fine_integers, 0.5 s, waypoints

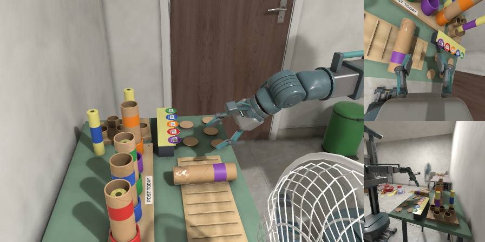R 761 48 141, 65 -26 -71, 26 -80 54, 59. Base. Camera 923 723 599, -8 -85 -51, -100 9 0
76122,4779,14082,24818,6126,8446,5887,0,0,0

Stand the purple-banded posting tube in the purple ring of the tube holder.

70297,7869,9977,27097,957,14440,5887,-20,-2,0
